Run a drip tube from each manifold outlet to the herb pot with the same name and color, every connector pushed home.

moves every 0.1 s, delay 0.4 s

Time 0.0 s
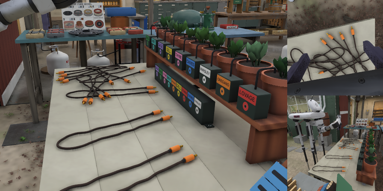C521 R392540555500600499474501597110e435501478

hold
B501497500
B504490500
B509480500
B513471500
B515465499
B515464499
B514467500
B511474500
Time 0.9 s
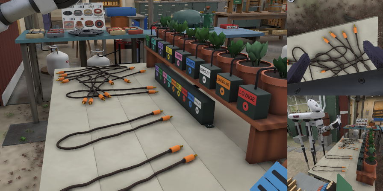C521 R397540550501600499474501597110e440501472

B507484500
hold
hold
hold
hold
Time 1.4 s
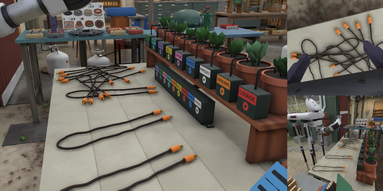C521 R407540536500600499474501597110e450501459

hold
hold
hold
R508504503500506501493
R517509508500513503480
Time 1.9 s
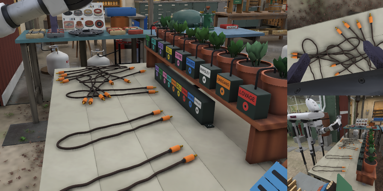C521 R407540537500600499474501597110e450501459

R527514512499521505500
R532517515499527506466
R535518517500531506500
R535519517502533506472
R535518516503533507500
R534518515503534507485
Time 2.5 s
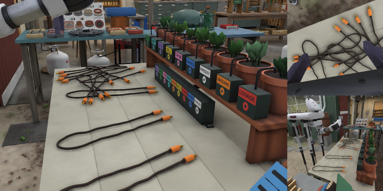C521 R414544540496600499494501600097e450504458

R533517515503534506500
R532516515504533505485
R532516515505533505500
R532516515506533504493
R531516515506534503500
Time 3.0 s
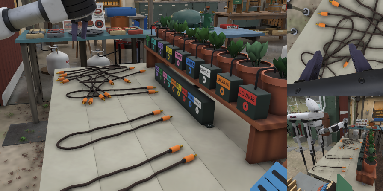C521 R432553549485599507550501587047e452509454

R530516514507534503500
R531515514507534502500
R531516514507533502500
R531516515507533501500
R531517515507533500500
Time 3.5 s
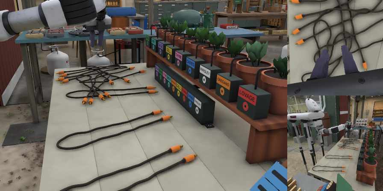C521 R446561556486596523587501550026e453513451

R532516515507534499500
R533516516507534498500
R534517516507534497500
R535518516506533496500
R535518517506532496500
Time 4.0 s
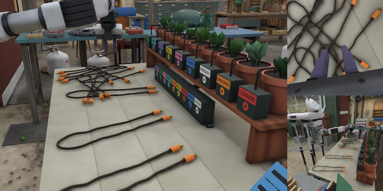C521 R461569563502593538600501494026e453515450

R534517516505529496500
R527515513504523496500
R520511509502517497500
R511506505
R504502502500503499500
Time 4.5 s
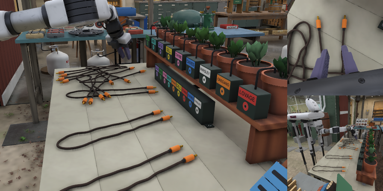C521 R480579572531587539577500436026e453515461

R500500500
hold
hold
R504507504
R510514508500499501500
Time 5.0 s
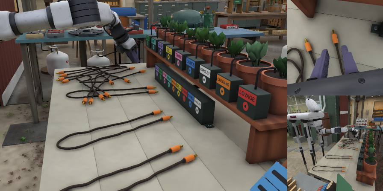C521 R487582576542584534563500422026e453517466

R514522511
R516523512499499501500
R513522511
R509519507500499500500
R505516504
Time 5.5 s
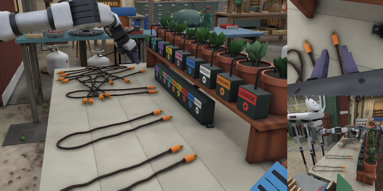C521 R490586578541585534564500423026e453520469

R503513502
hold
R501502500
hold
R500500500500500500474
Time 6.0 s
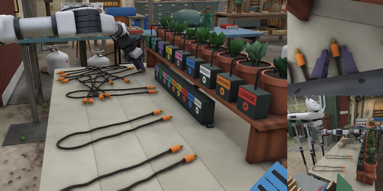C521 R494595582540585534565500424026e453526474

hold
R500500500
hold
hold
hold
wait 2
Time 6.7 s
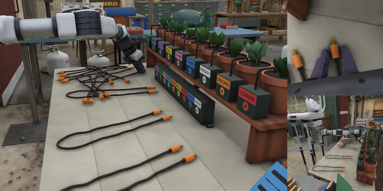C521 R495597582540585534565500424020e453527474

R496490496
R494479489500502500500
R496468474500507500500
R501468461500513500500
R506476450500518500500
R508488445499520500500
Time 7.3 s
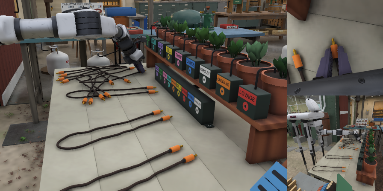C521 R494595581540585534565500424012e453525472

R511501445499520500500
R512511449499518500500
R512517461500514500500
R509517475500509500500
R505511488
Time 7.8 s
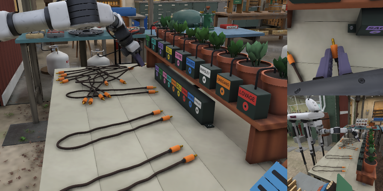C521 R496583559548585523543500410012e453515456

R502505496
hold
hold
hold
R503500501500501501500
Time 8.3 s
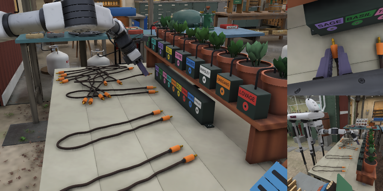C521 R501590545552584514526500404012e453517450

R507500501
R509500502
R509500502
R510500503
R510500503
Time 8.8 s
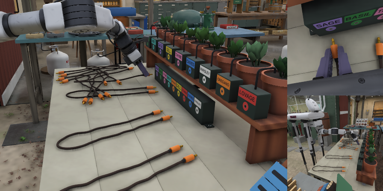C521 R501590545551585514526500403012e453518450

R510500502
R510500501
R512500501
R512500501
R510500501
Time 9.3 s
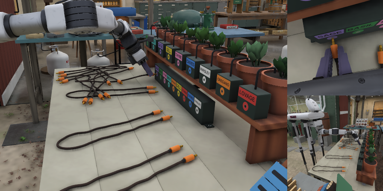C521 R506590546551585513525500403012e454519452

hold
R509500500
hold
hold
R508500500
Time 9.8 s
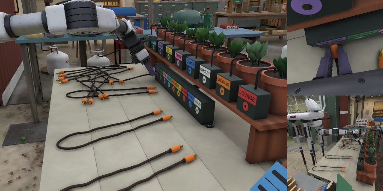C521 R508590547549586513526500403012e454520454

R509500500
R509500500
hold
hold
R505500499
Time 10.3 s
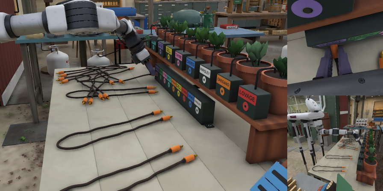C521 R509590547550586513526500403012e454520454

R501500499500500499500
R499500499
R498500499
R498500499
hold
hold
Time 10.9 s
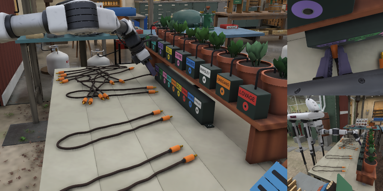C521 R509590547550586514526500404012e454520454

R500500500500500500500
hold
hold
hold
R499500500500500500515
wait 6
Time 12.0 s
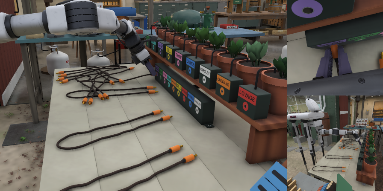C521 R509590547551585514526500404012e454520453

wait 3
R498496499
R492486498500500501500
R485478500500499501500
R480476508500496501500
R476482520499491500500
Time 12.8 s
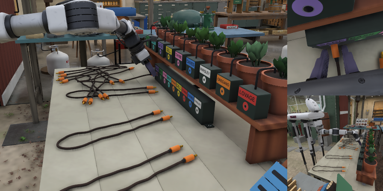C521 R508590547550585514526500404027e454519453

R473491534499486500500
R471498543500483500500
R472503546500481501500
R474505545500480501500
R475507545500480501500
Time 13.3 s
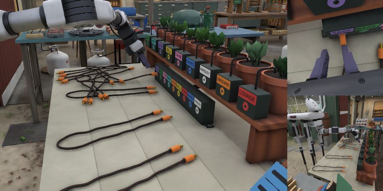C521 R498581553548586518537499407027e453514454

R475507545500480500500
R476507546500481500500
R477506544500483500500
R481505535500487500500
R487503524501492500500
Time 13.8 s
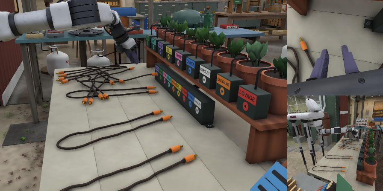C521 R486583574539586532563500422027e453517464

R494502511501496500500
hold
hold
hold
hold
